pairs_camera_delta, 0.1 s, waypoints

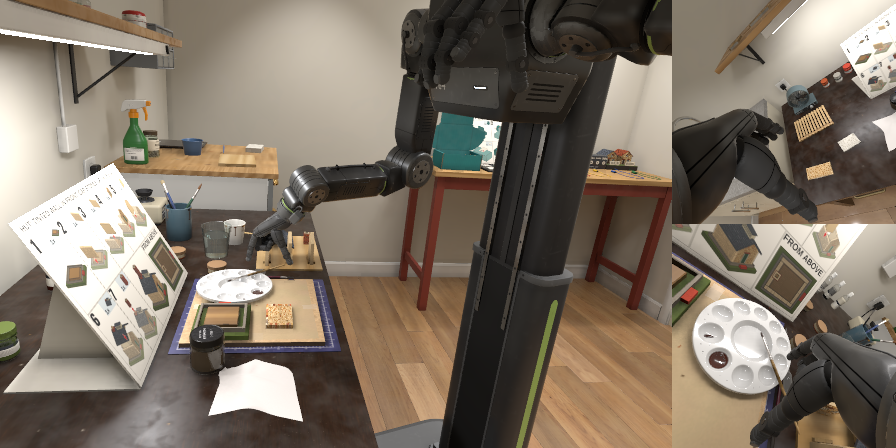R -154 81 1039, 0 94 34, -98 -7 20, 61, tips 13 -11 103, 13 89 104, 5 37 62, -8 34 55, -18 34 49. L 120 -126 388, -7 95 31, 92 -6 39, 81, tips 13 10 103, 18 -89 104, 3 -90 105, -11 -90 102, -24 -88 86. Base. Camera 478, 7 -95 -31

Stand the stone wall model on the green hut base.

R: position x=+8 y=+15 z=-38 rotation rx=-1.3 ry=-26.0 rz=-13.3 grip=-1 thumb thumb_x=+0 thumb_y=+1 thumb_z=+0 index index_x=+1 index_y=+0 index_z=+0 middle middle_x=+0 middle_y=+0 middle_z=+0 ring ring_x=+0 ring_y=+0 ring_z=+0 little little_x=+0 little_y=+0 little_z=-1 | L: position x=+0 y=+0 z=+0 rotation rx=-0.1 ry=+0.0 rz=+0.0 | base forward=+0 left=+0 turn_left=+0.0
